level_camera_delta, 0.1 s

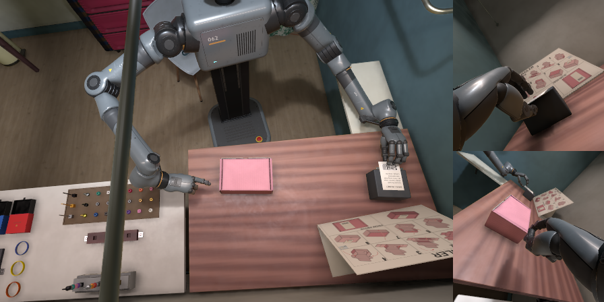R -226 950 204, 20 98 -3, 97 -20 -14, 0, tips 35 78 95, 29 110 121, 6 40 65, -13 38 59. L 551 976 296, -4 54 -84, 1 84 54, 25, tips 17 -26 123, 25 -67 125, 6 -68 125, -15 -69 121. Base. Camera 1858, -9 94 34, 100 10 0

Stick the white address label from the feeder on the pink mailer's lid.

R500500500t500500500i500501500m500500500r500500500 L499499478500500500501t500500500i500500500m500500500r500500500 B500500500
